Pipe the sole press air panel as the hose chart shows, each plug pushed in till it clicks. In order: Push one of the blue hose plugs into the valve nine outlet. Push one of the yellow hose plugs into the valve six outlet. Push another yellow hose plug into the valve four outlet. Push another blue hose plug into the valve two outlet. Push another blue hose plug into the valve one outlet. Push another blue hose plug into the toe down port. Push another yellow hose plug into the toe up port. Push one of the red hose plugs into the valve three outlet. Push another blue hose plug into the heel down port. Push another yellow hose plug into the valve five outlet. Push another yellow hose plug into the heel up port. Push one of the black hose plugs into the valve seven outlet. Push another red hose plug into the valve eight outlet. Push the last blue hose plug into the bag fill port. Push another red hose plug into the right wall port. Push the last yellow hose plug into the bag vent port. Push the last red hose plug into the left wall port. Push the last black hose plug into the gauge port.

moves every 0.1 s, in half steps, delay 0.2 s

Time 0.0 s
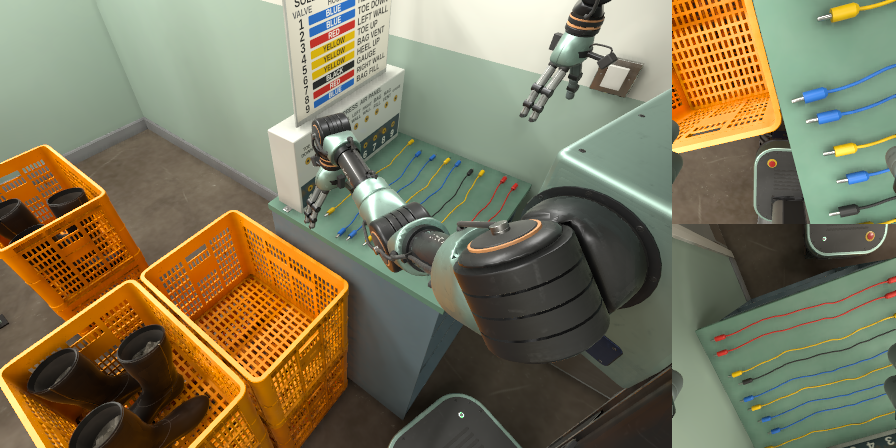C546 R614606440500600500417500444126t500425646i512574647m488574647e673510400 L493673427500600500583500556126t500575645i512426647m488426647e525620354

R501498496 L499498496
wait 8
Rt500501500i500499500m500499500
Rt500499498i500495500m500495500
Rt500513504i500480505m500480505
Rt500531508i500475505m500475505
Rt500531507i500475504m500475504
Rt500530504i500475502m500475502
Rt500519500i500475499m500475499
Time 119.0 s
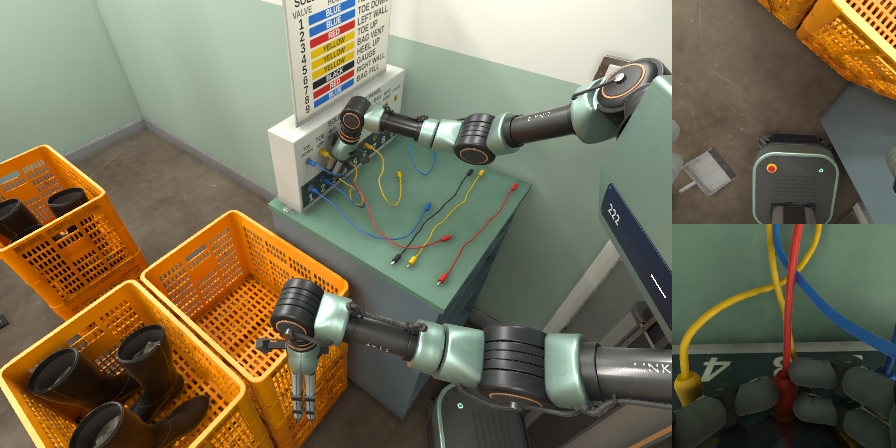C546 R497687484479596516440500420006t500488630i512511631m488512631e581631441 L481683323500600500507500600126t500575645i512426647m488426647e558630303

R517484487t500493500i500506499m500505499
R522472483t500493501i500507501
R532466480i500503501m500504501
R541464478t500499500
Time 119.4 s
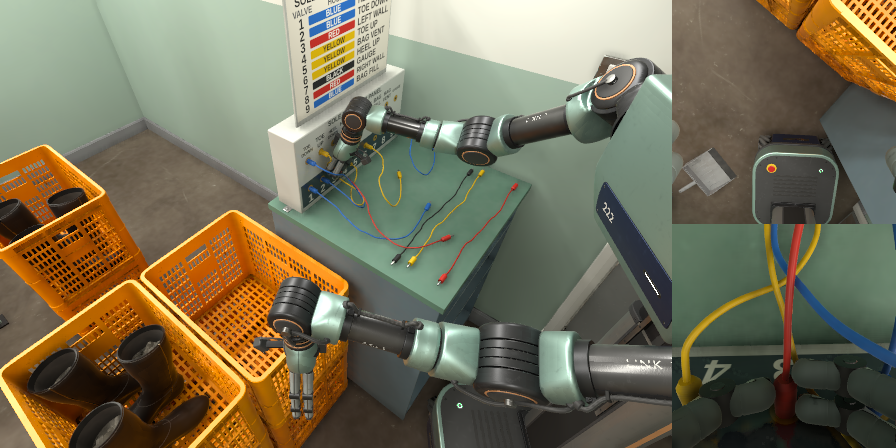C546 R498687483479596516440500420012t500485629i512514630m488515630e585633443 L481684324500600500507500600126t500575645i512426647m488426647e558630303

R552452477m500502500
R556440479t500501500m500501500
R546440480500508500500m500499500
R532446482500518500500
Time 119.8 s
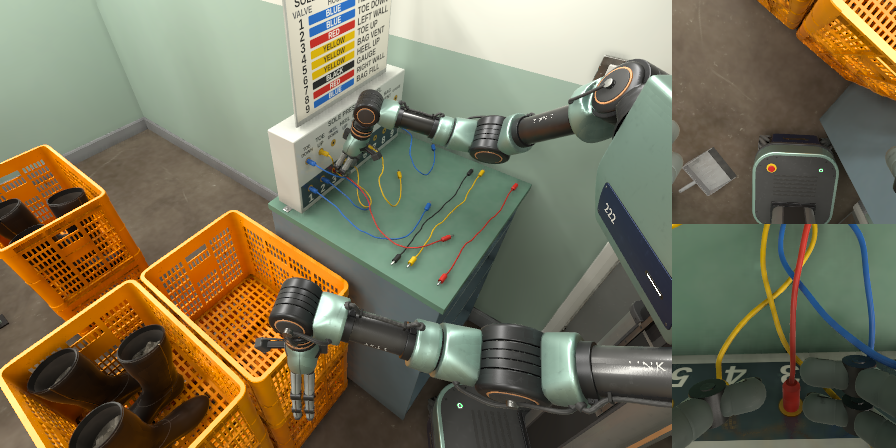C546 R506679479478596517439500421019t500481630i512517631m488518631e594634447 L481684324500600500507500600126t500575645i512426647m488426647e558631303

R535448475501532498500
R545456470503544497500
R557474467506554498500
R568492468506558498500
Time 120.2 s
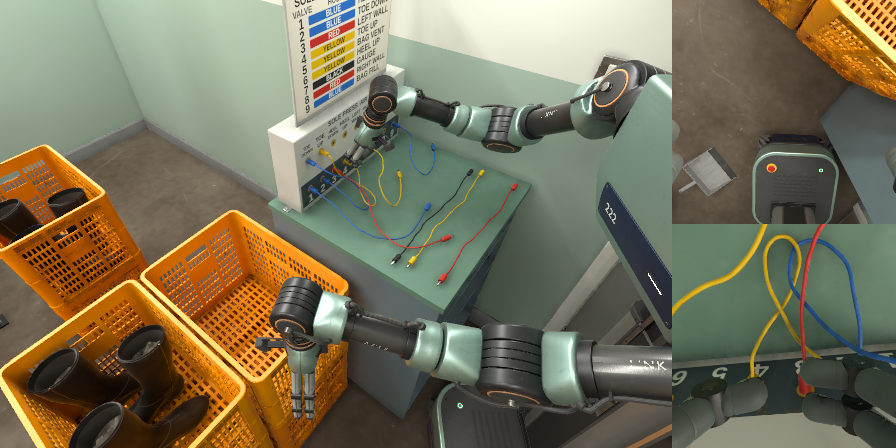C546 R514668475481596520430501429018t500482630i512517631m488518631e602631453 L481683324500600500507500600126t500575645i512426647m488426647e558630303

R573510471506558498500
R575520472504558501500
R576532474503556503500
R578538475504552505500
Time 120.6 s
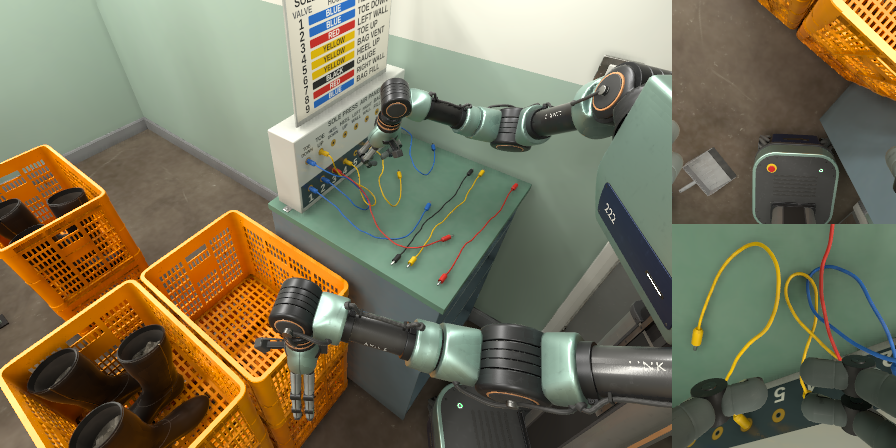C546 R527666469492595530408504461018t500482630i512517631m488517631e608633454 L481683324500600500507500600126t500575645i512426647m488426647e558630303

R578544475502550508500
R579548477500548508500
R579554479498548509500
R580558481499548511500
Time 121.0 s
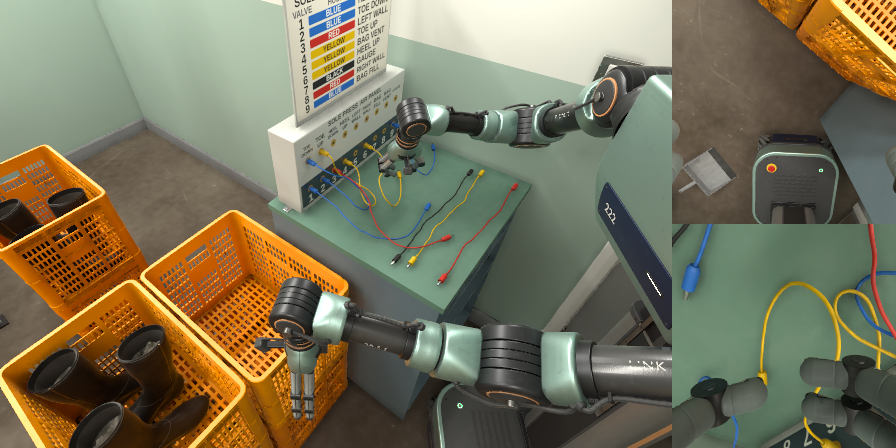C546 R542674464500594534400501498018t500482630i512517631m488517631e620632456 L481684324500600500507500600126t500575645i512426647m488426647e558630303

R576568482497550511500
R571572486495548512500
R545556491496536507500
R521534494499522502500
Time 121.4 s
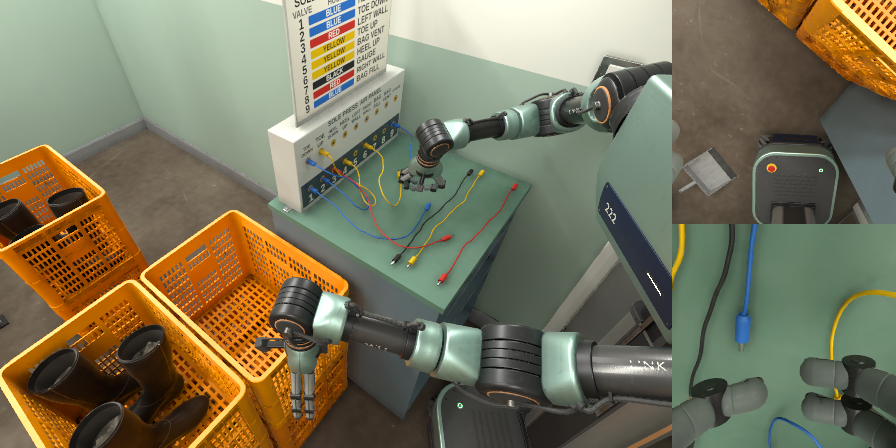C546 R558686460504594532405494532018t500482630i512517631m488517631e633626460 L481683324500600500507500600126t500575645i512426647m488426647e558630303

R505514496500510500500
hold
hold
hold
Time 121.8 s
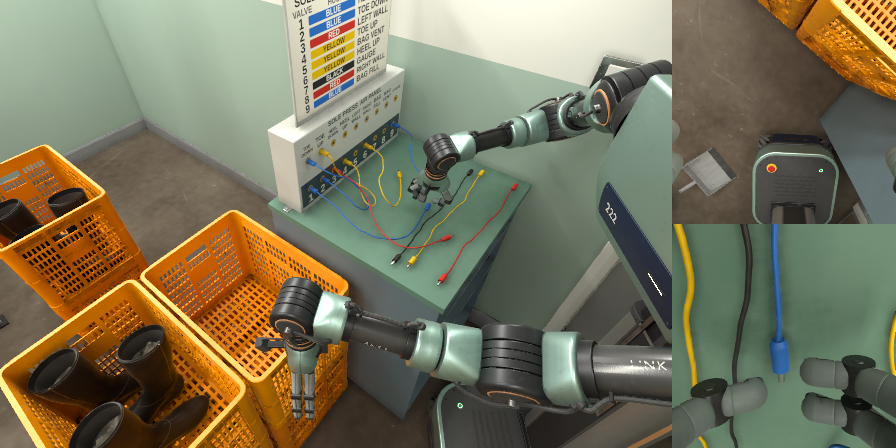C546 R564695459507595530413491549018t500482630i512517631m488517631e637628457 L481683324500600500507500600126t500575645i512426647m488426647e558630303

R504514499499500502500
R502530499
R502538499
R500532500500498500500
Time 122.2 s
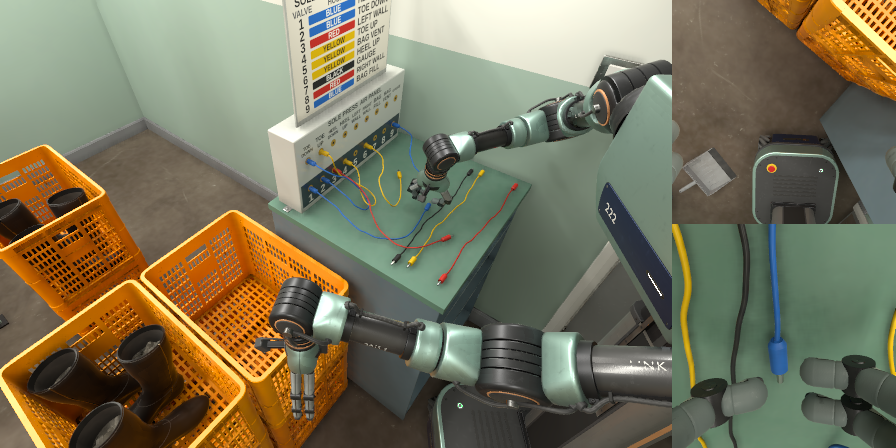C546 R564696459507595530413491549018t500482630i512517631m488517631e637628457 L481683324500600500507500600126t500575645i512426647m488426647e558630303

R500524500
R501518498
hold
hold
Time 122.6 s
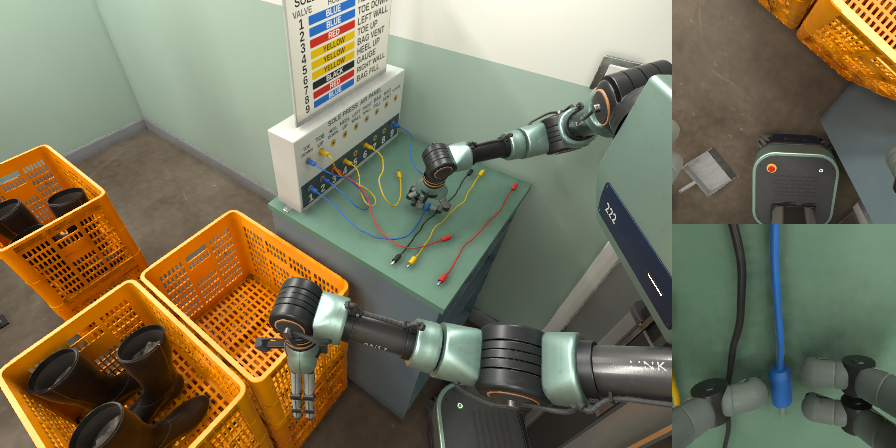C546 R564703460506595529413491548018t500482630i512517631m488517631e638634452 L481684324500600500507500600126t500575645i512426647m488426647e558630303

hold
hold
hold
Rt500504500i500496501m500496500
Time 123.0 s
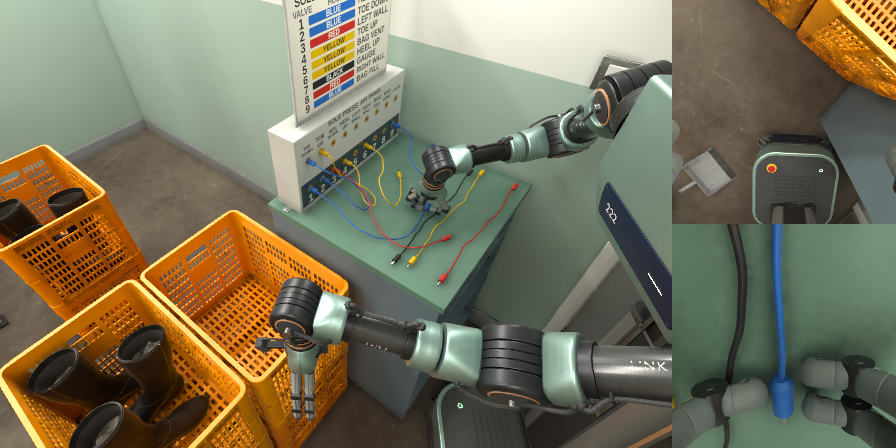C546 R564705459506595529413491548018t500482630i512517630m488517631e638635451 L481683324500600500507500600126t500575645i512426647m488426647e558630303

Rm500495500
Rt500504500i500495501m500495500
Rt500504500i500495500m500495500
Ri500495500m500495500
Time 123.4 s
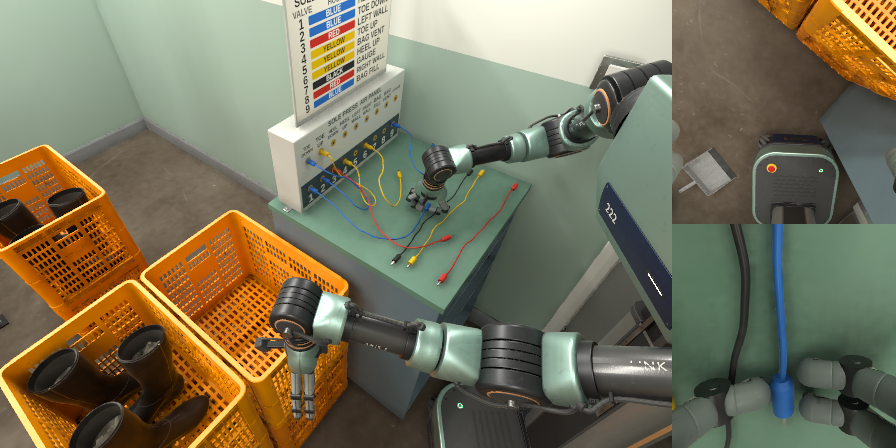C546 R564704459506595529413491548013t500484630i512514630m488515631e638635451 L481683324500600500507500600126t500575645i512426647m488426647e558630303

Rt500498500i500495501m500499500
Rt500502498i500498499m500497498
Rt500511493i500492496m500490495
Rt500518488i500488492m500485491
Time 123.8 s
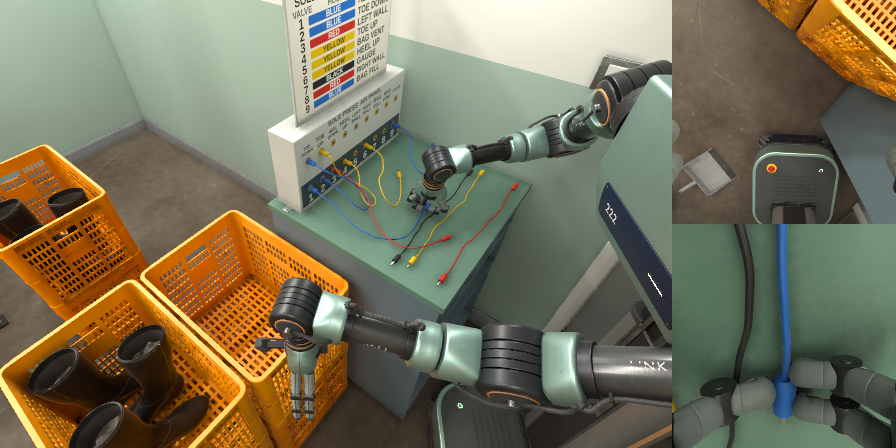C546 R564704459506595529413491548008t500486630i512510630m488511631e638635451 L481683324500600500507500600126t500575645i512426647m488426647e558630303

R504500499t500519487i500486491m500484490
R504498499t500519486m500483489
R501486498i500485491
R501472496t500519486
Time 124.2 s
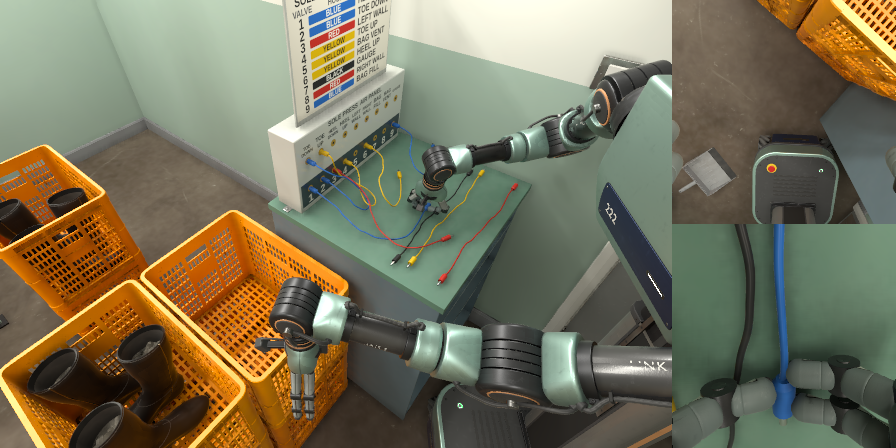C546 R564705459506595529413491548006t500487629i512509630m488511631e638635451 L481683324500600500507500600126t500575645i512426647m488426647e558630303

R496460495502492499500t500517489i500487493m500485491
R490454495501484498500t500514491i500489494m500486493
R470436496502468491500
R450418500502456487500t500515490
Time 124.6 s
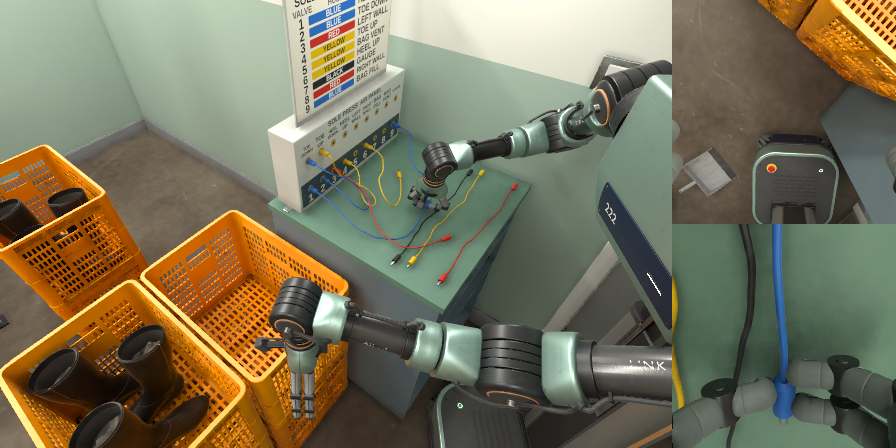C546 R563700459506595530412491547006t500487630i512509630m488511631e638633453 L481684324500600500507500600126t500575645i512426647m488426647e558630303

R437416506502450487500
R434428509502452487500
R431436512500452487500
R427440515501450489500t500516489i500488492m500485491
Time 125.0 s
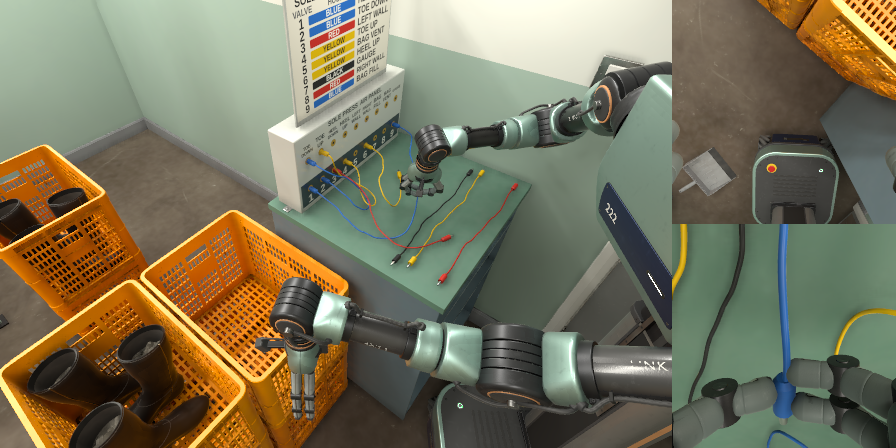C546 R554686459504595532402497521006t500487630i512509631m488511632e630632456 L481683324500600500507500600126t500575645i512426647m488426647e558630303

R426444519500450492500t500515490i500488493
R421446523496448495500
R420452527495448497500
R417454530496446501500
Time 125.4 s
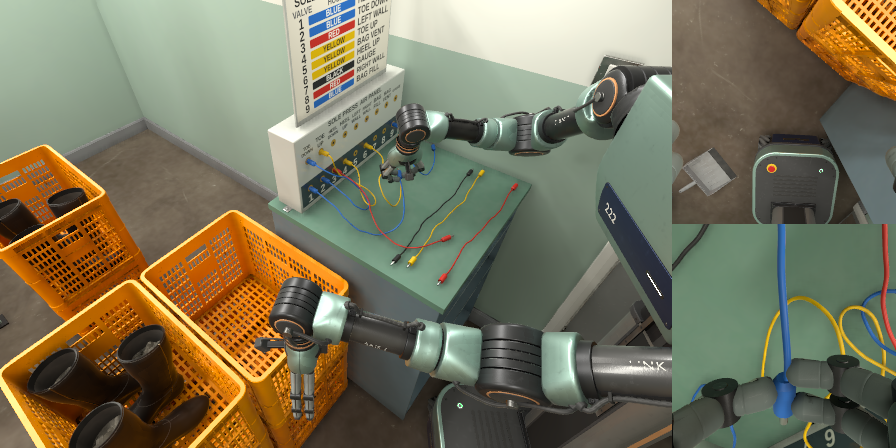C546 R539674463500594533401505486006t500487630i512509631m488511632e616636452 L481683324500600500507500600126t500575645i512426647m488426647e558630303

R418460532497446503500t500516489
R418466532495446506500
R421474536496448507500t500518488i500486492m500483490
R425480536496450507500t500519486i500485490m500482489
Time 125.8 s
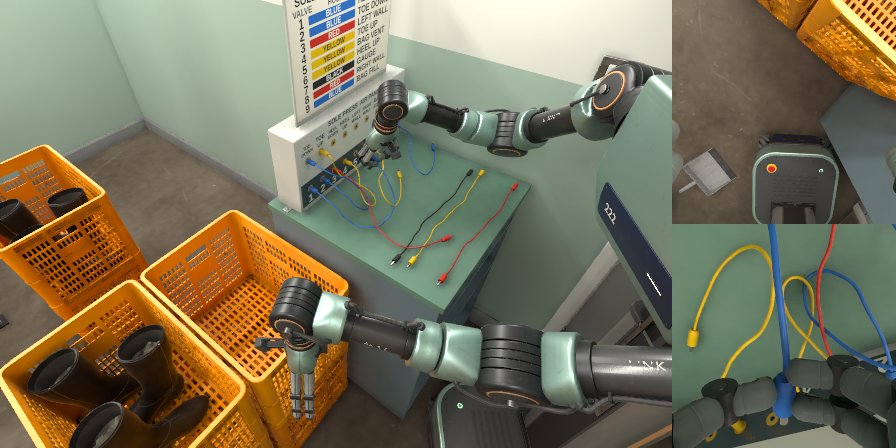C546 R521665469490596527413505450006t500487630i512509631m488511632e603634451 L481683324500600500507500600126t500575645i512426647m488426647e558630303

R446492528497462505500t500520485i500484490m500481488
R466498520499474502500
R486500510
R498498501502496501500t500517488i500487492m500483490
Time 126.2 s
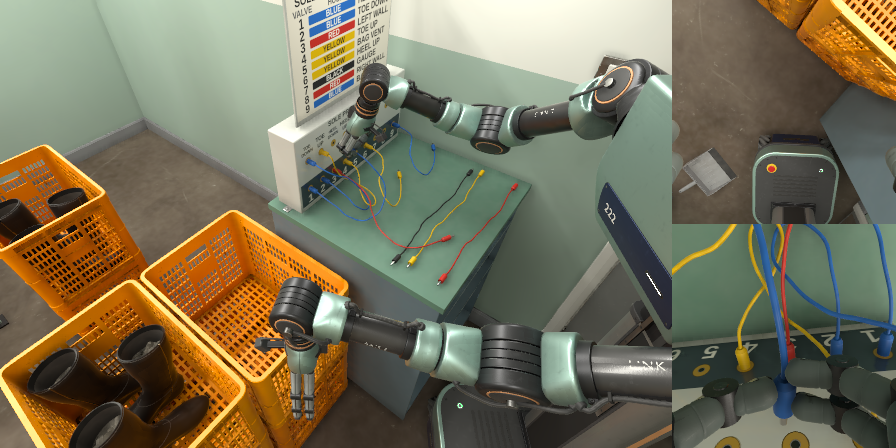C546 R506662476478596518434500425005t500488630i512509631m488511632e593630450 L481684324500600500507500600126t500575645i512426647m488426647e558631303

R503496497t500515490i500488493m500485492
hold
hold
hold
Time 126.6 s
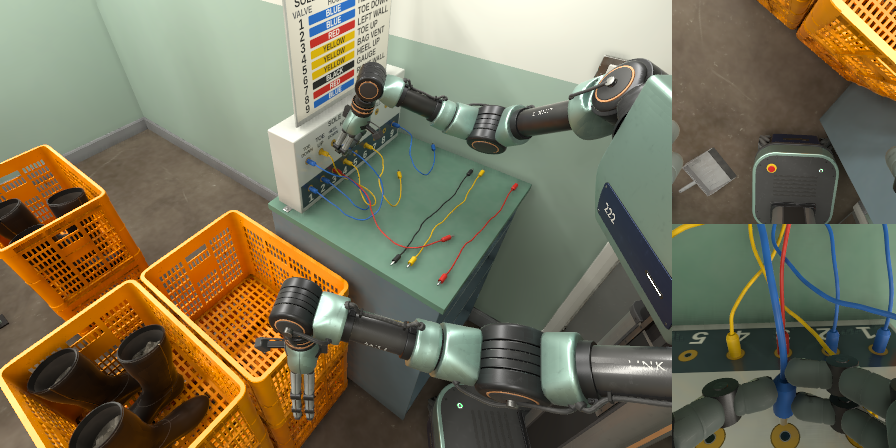C546 R504662478477596517439500421005t500488630i512509631m488511632e592629450 L481683324500600500507500600126t500575645i512426647m488426647e558631303

hold
hold
R495494506500496500500
R487492512498492499500
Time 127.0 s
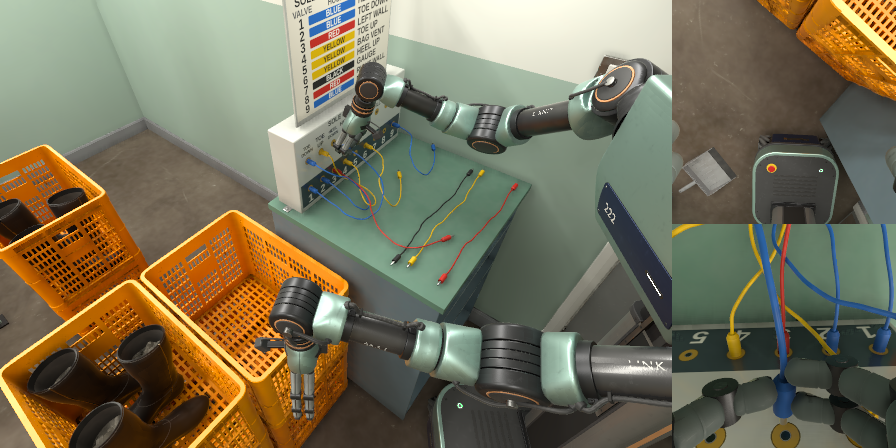C546 R504662478477596518439500421005t500488630i512509631m488511632e592629450 L481684324500600500507500600126t500575645i512426647m488426647e558631303

R485494513
R490500507
R493502504
R495502504
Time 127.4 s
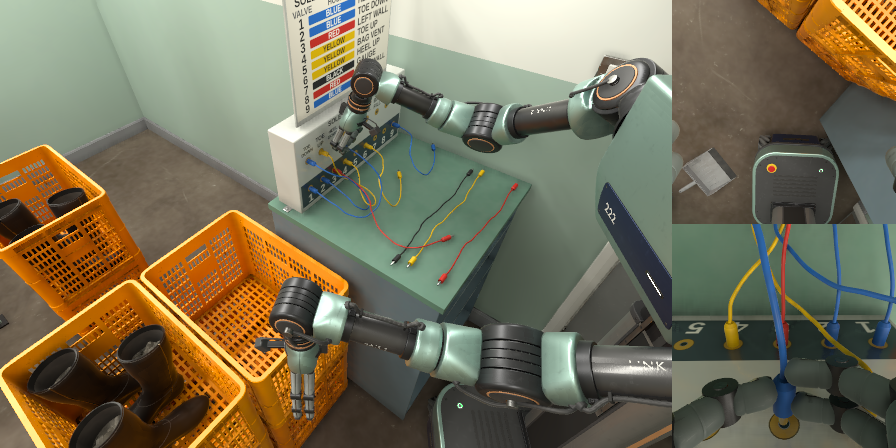C546 R501662480477596515442499419005t500488630i512509631m488511632e588628449 L481684324500600500507500600126t500575645i512426647m488426647e558631303

R495500506
R493498506
R490496509
R488496510t500516489i500488492m500484491
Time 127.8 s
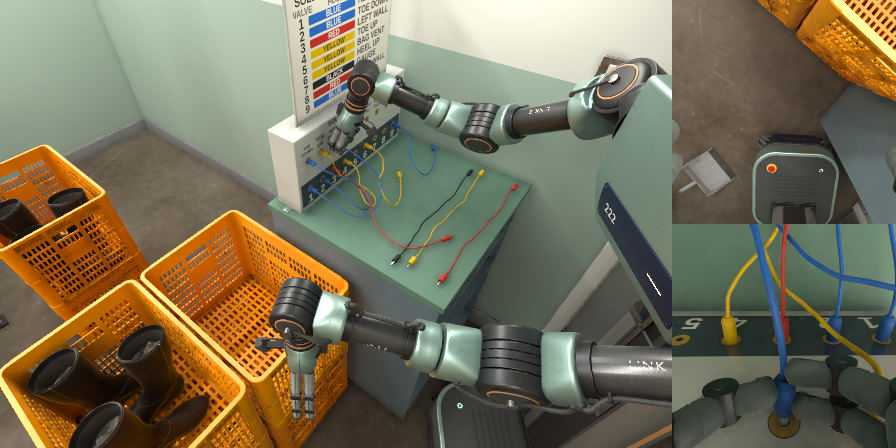C546 R499662481477596515442499419005t500488630i512509631m488511632e586627448 L481683324500600500507500600126t500575645i512426647m488426647e558631303

R485496513t500518487i500486491m500483489
R485496513t500520486i500485490m500481488
R485494513t500520485i500484489
R484496515
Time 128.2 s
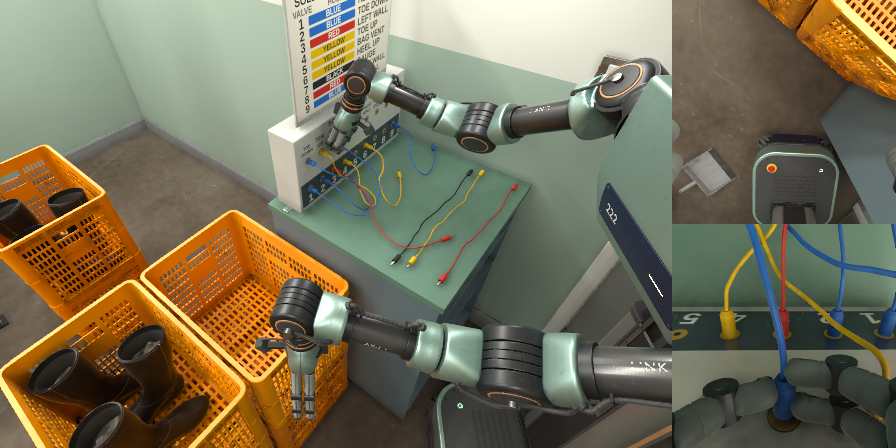C546 R498663483478596515442499419005t500488630i512509631m488511632e583626447 L481683324500600500507500600126t500575645i512426647m488426647e558630303

R487496512m500480487
R488496510
hold
hold
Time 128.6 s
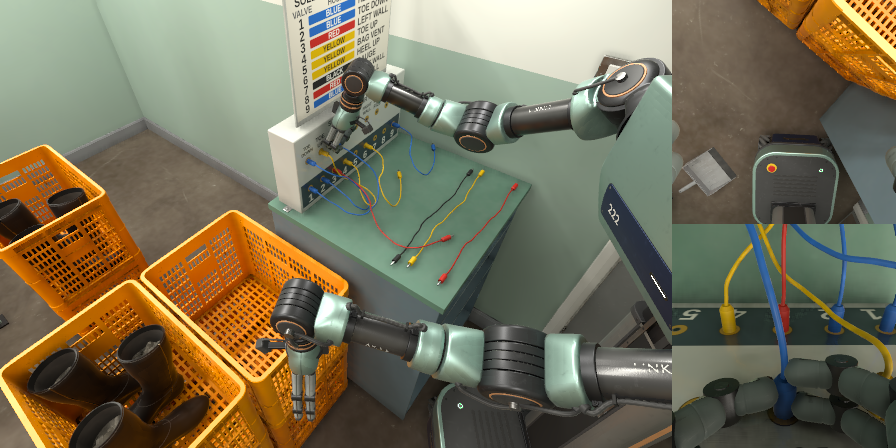C546 R497663483478596515442499419005t500488630i512509631m488511632e581625447 L482683323500600500507500600126t500575645i512426647m488426647e558630303

R495496506t500518487i500486491m500482489
R500496500t500509493i500495495m500491494
R507498496t500498499i500505499m500502498
R512496492t500494500i500508500m500506499
R517486487t500493500i500509501m500506499
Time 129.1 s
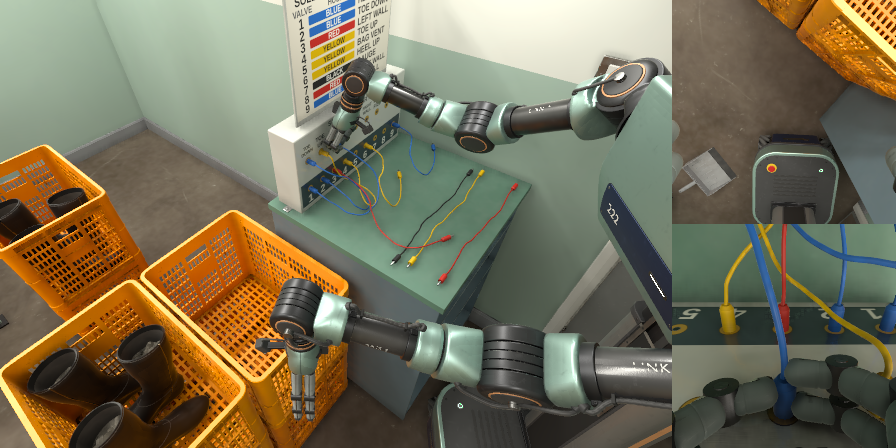C546 R497663483477596516442499419005t500488630i512509631m488511632e582626447 L481683324500600500507500600126t500575645i512426647m488426647e558630303

R520474484m500506500
R520470482t500498500i500502500m500502500
R521474479500494500500
R534480461500478500500t500501500m500499500
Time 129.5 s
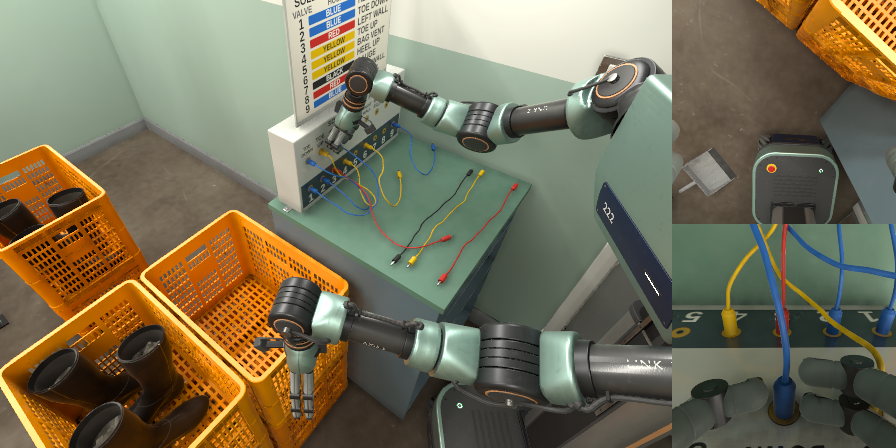C546 R499661482477596516442499419018t500482630i512517631m488517631e586627449 L481684324500600500507500600126t500575645i512426647m488426647e558631303

R551486437499462498500
R564500419498450499500
R569512407498444499500
R568524403496444499500
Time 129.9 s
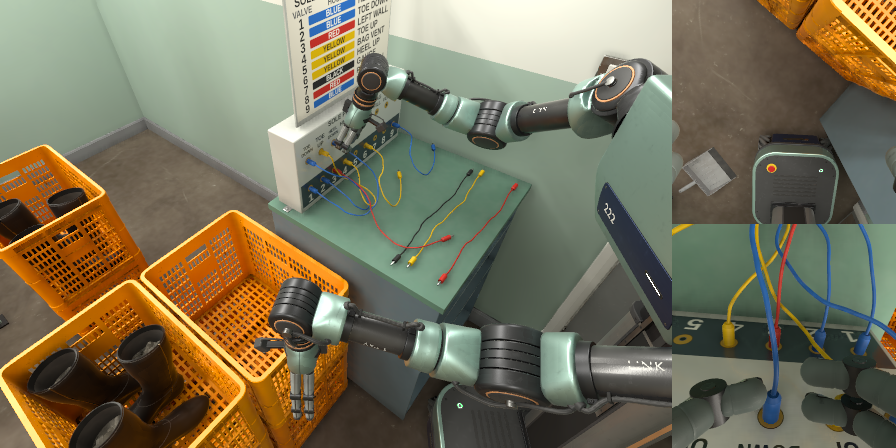C546 R505657474475596513453500412018t500482629i512517631m488517631e594628453 L481684324500600500507500600126t500575645i512426647m488426647e558631303

R565532402496444499500
R564538404496444499500
R562540405496444499500
R559546404495444497500
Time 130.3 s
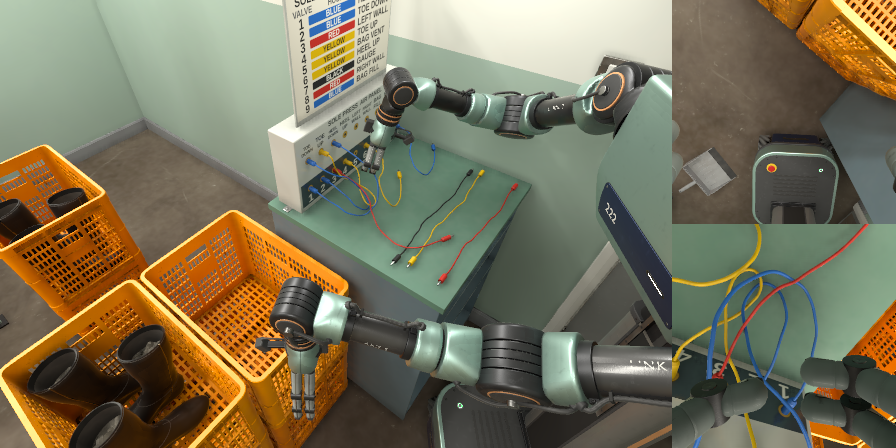C546 R519661455473596501490499400018t500482629i512517631m488517631e611626459 L481683324500600500507500600126t500575645i512426647m488426647e558630303

R558548406495446497500
R557550409494446500500
R557554409494446500500
R552558414494448500500
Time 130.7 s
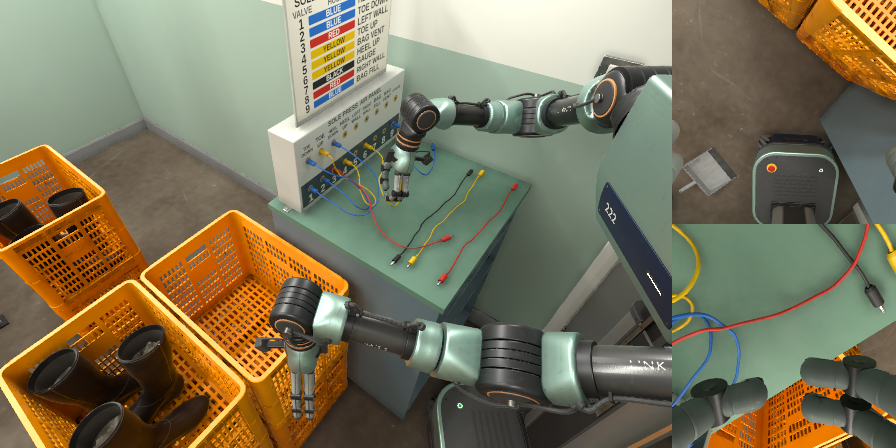C546 R530671436476596489528496404018t500482629i512517631m488517631e621628459 L481683324500600500507500600126t500575645i512426647m488426647e558630303

R550564415496446499500
R544570423496446501500
R537568433496452501500
R523552458498470499500
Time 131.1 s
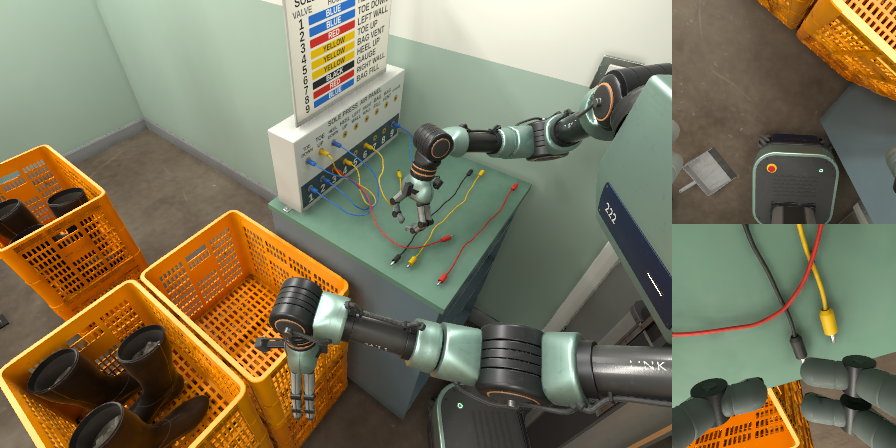C546 R541683418482596477562493422018t500482629i512517631m488517631e628640448 L481683324500600500507500600126t500575645i512426647m488426647e558630303

R513534480499486498500
R503514495500496500500
hold
hold
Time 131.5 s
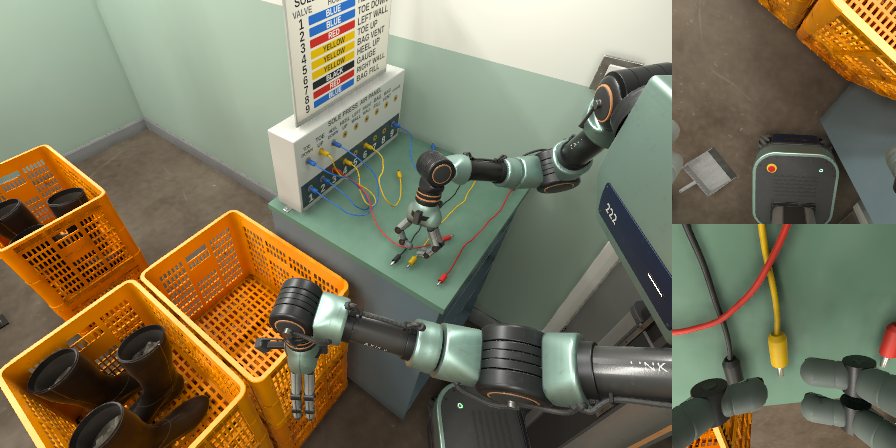C546 R547695408489595472579491439018t500482629i512517631m488517631e632650434 L481683324500600500507500600126t500575645i512426647m488426647e558630303

hold
R504512499506500507500
R506526500510500512500
R508534500
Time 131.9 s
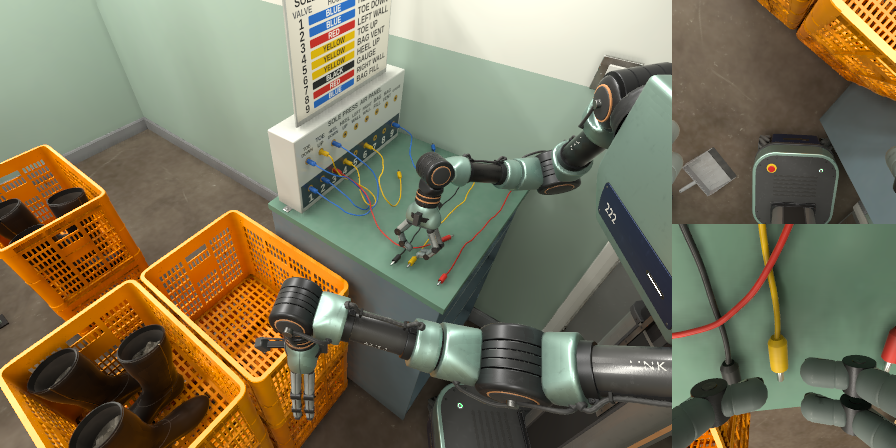C546 R546696408488595472579492439018t500482629i512517631m488517631e632650433 L481683324500600500507500600126t500575645i512426647m488426647e558630303

R504532499
R501526498501500502500
R499518498
R502508499
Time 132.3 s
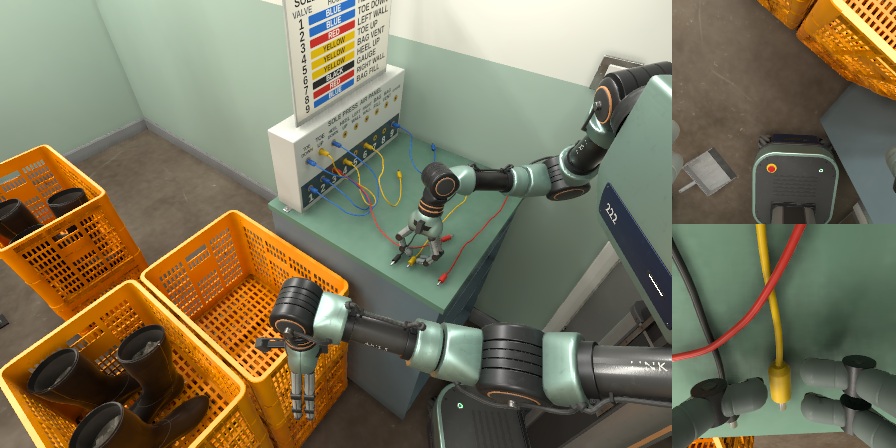C546 R547703408484596475579498439018t500482629i512517631m488517631e636651430 L481683324500600500507500600126t500575645i512426647m488426647e558630303

hold
hold
hold
hold
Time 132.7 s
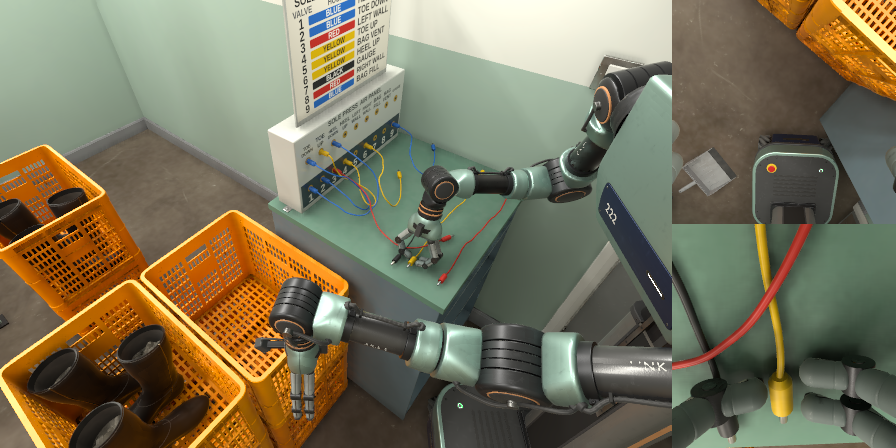C546 R547704408483596476579499439018t500482629i512517630m488517631e636652428 L481683324500600500507500600126t500575645i512426647m488426647e558630303

Ri500501501
hold
hold
Rt500505500i500496501m500495500
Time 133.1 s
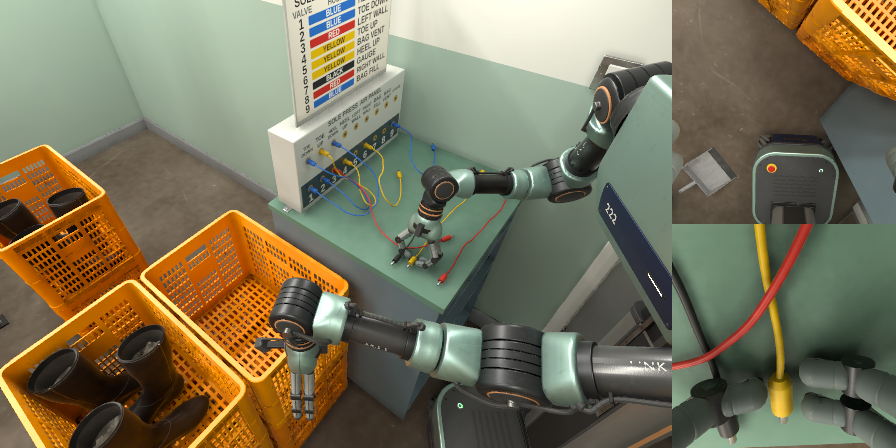C546 R547704408483596476579498439018t500482629i512517630m488517631e636652428 L481683324500600500507500600126t500575645i512426647m488426647e558630303

hold
Ri500496501m500495500
Rt500504500i500495500m500495500
Rt500501500i500495500m500498500
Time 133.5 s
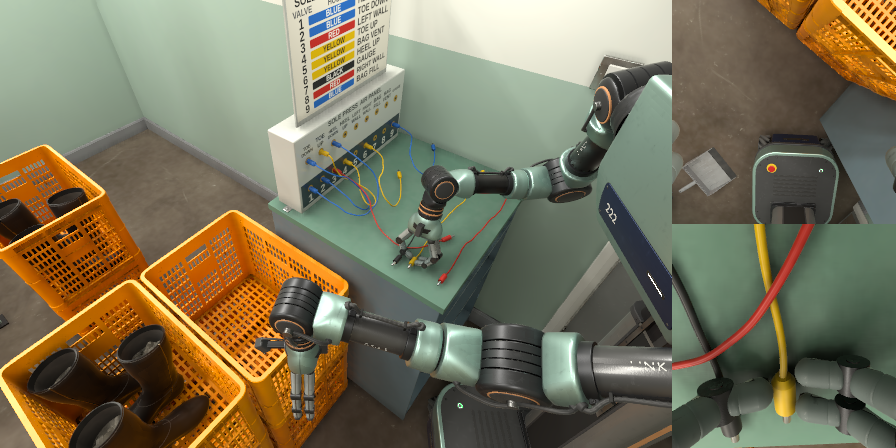C546 R547704408483596476579498439010t500486629i512514630m488513631e636652428 L481683324500600500507500600126t500575645i512426647m488426647e558630303

Rt500498500m500500499
Rt500503498i500498499m500496498
Rt500511493i500492496m500490495
Rt500518488i500487492m500485492
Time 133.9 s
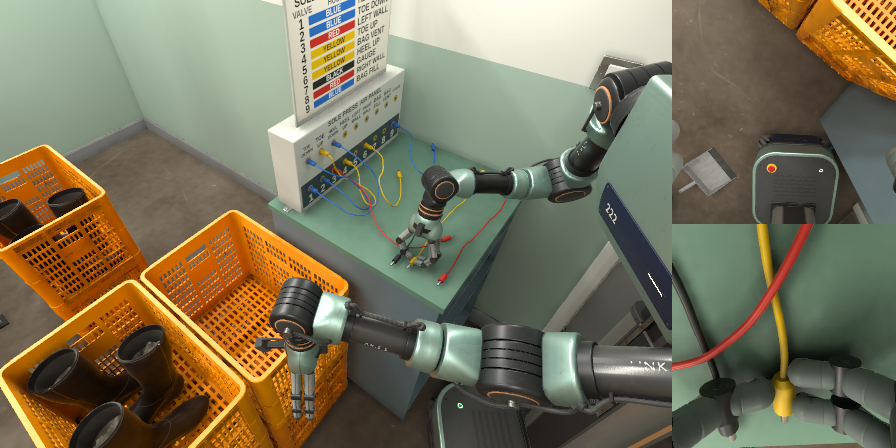C546 R547704408483596476579498439008t500486630i512510630m488512631e636652428 L481683324500600500507500600126t500575645i512426647m488426647e558630303

Rt500519486i500485491m500483490
R502492499t500519486
R502480501t500518488i500486492m500484491
R506466505
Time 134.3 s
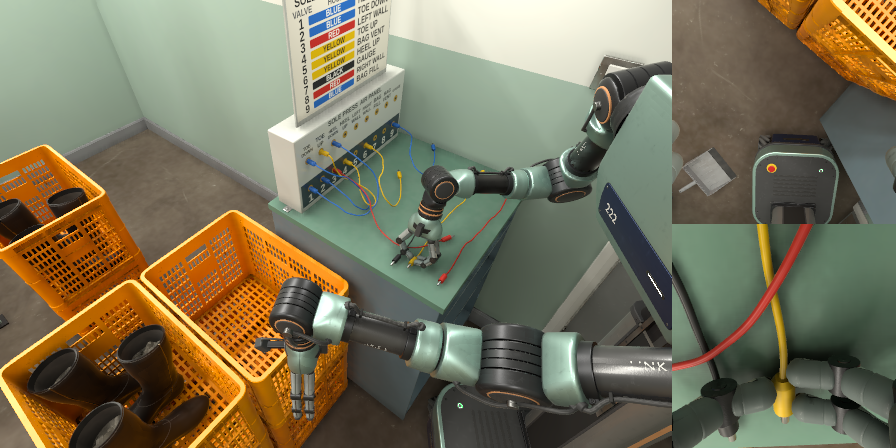C546 R547704408483596476579498439006t500487630i512510630m488512631e636652428 L481683324500600500507500600126t500575645i512426647m488426647e558630303

R512456511500502500500t500515490i500489493m500486492
R510450507500504500500
R501448496500506500500i500488493
R479452471502512499500
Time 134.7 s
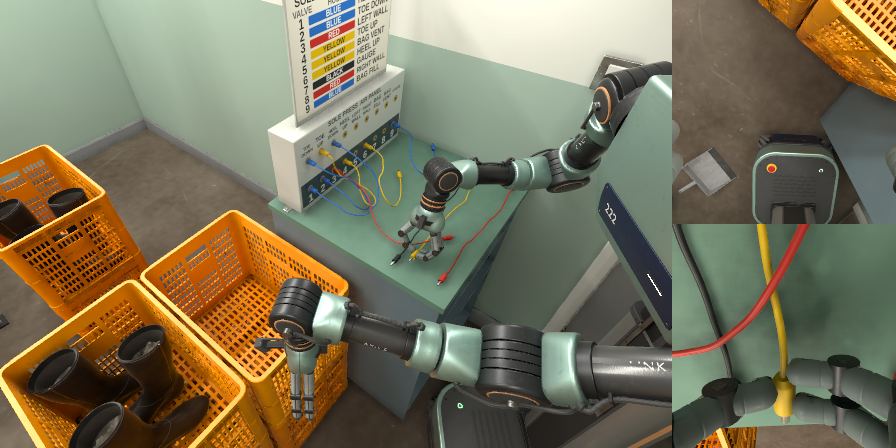C546 R548697410483596476579498438006t500487630i512510631m488512631e637649434 L481683324500600500507500600126t500575645i512426647m488426647e558630303

R454456443502520501500
R434462423502530501500t500516489i500488492m500485492
R425466422504538499500
R419468428504544499500i500488492
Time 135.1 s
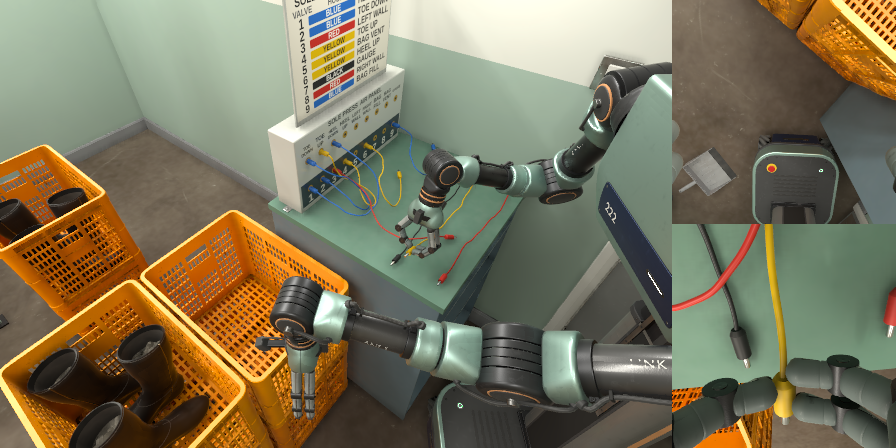C546 R542688403480596479572500430006t500488630i512509631m488512631e632653428 L481683324500600500507500600126t500575645i512426647m488426647e558630303

R414468442504548501500t500517488i500486491m500483490
R413466467504550501500t500519486i500485490m500481489
R418462499506550500500t500520485i500484489m500481488
R434464532506550500500t500519486i500485490m500482489
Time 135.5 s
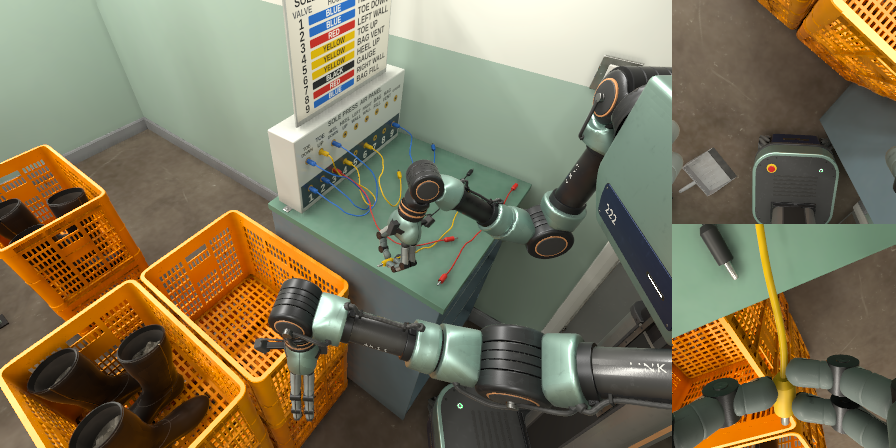C546 R524682390475596488546501411006t500488630i512509631m488512631e614660393 L481683324500600500507500600126t500575645i512426647m488426647e558630303

R452466558504550501500t500516489i500487492m500484491
R479472579505552503500t500515490i500488493m500485492
R512476592505556503500
R542482600507560502500
